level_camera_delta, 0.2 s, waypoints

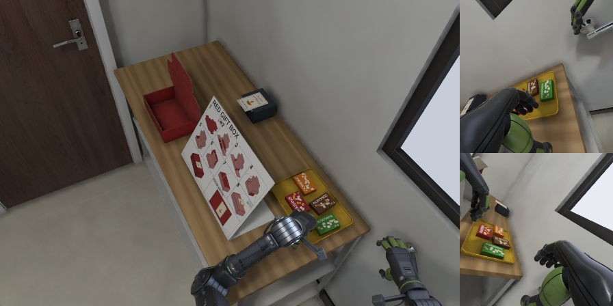R 477 1037 417, 0 88 48, 1 -48 88, 66, tips 15 6 124, 21 87 125, 4 87 125, -12 88 121, -27 90 109. L 252 1061 492, 3 100 3, -65 4 -76, 66, tips 15 -6 125, 21 -87 125, 4 -87 125, -13 -88 121, -27 -87 109. Base. Camera 1188, 2 79 61, 100 -3 0

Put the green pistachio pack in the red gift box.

R500500500500500500501t500500500i500500500m500500500r500500500l499500500 L527506512501472501499t500500500i500500500m500500500r500500500 B500500500
